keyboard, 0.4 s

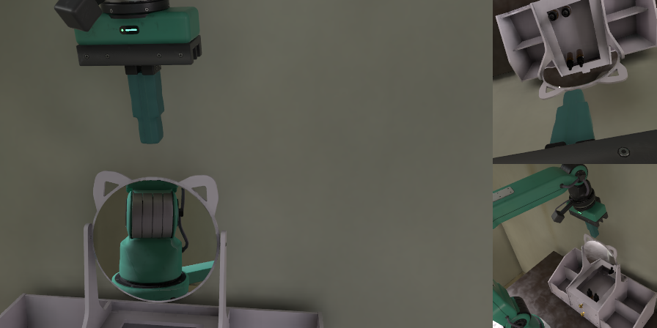R -97 92 520, 7 98 17, -99 4 14, 0. Camera 477, 1 24 97, 100 -2 0

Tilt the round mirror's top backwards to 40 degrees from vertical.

> a3 f2 s1 q1
